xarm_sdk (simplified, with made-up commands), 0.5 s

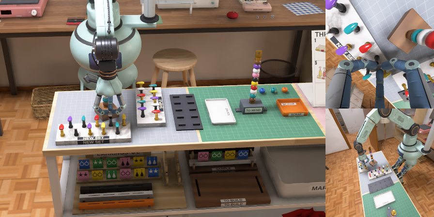R 552 31 70, -1 0 -100, -49 87 0, 11, tips 0 -15 132, 11 6 132, -11 6 133. Base. Camera 1926 93 965, -84 8 -54, 8 100 1
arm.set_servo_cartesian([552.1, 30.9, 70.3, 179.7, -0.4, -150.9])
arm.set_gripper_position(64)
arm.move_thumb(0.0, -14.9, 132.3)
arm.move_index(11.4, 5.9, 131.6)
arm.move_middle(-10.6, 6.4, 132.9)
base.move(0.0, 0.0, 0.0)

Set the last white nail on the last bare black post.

arm.set_servo_cartesian([551.9, 30.7, 62.0, 179.8, -0.5, -151.0])
arm.set_gripper_position(0)
arm.move_thumb(0.0, -11.5, 130.5)
arm.move_index(10.3, 5.2, 130.7)
arm.move_middle(-6.6, 0.5, 128.9)
base.move(0.1, 0.0, 0.0)
